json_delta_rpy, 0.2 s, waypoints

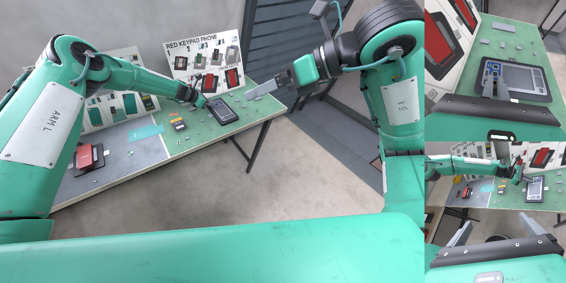R 453 -154 1164, 35 65 -67, 67 -67 -31, 110. L 783 -55 874, 31 -73 -61, -92 -40 1, 10. Base. Camera 131 -7 1387, 61 -4 -79, -7 -100 0

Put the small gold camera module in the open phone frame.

{"right": {"position": {"x": 0.1, "y": -0.1, "z": -0.1}, "rotation": {"roll": -0.1, "pitch": 0.0, "yaw": 0.0}}, "left": {"position": {"x": 0.0, "y": -1.6, "z": -6.6}, "rotation": {"roll": 0.0, "pitch": 0.2, "yaw": -0.1}, "grip": 0.08}, "base": {"forward": 0.1, "left": 0.2, "turn_left": 0.0}}
